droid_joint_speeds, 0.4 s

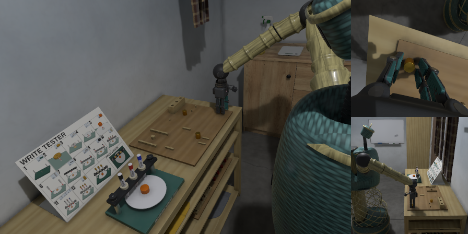R joints 154 59 0 109 -69 -56 20, 613 -560 44, 0 0 -100, -1 100 0, 40. Torso joints 541. Base. Camera 105 595 794, 51 -68 -53, -84 -52 -13

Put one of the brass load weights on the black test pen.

[-0.03, -0.01, 0.01, 0.00, 0.00, 0.02, 0.00, 0.64, 0.000, 0.000, 0.000, 0.000]
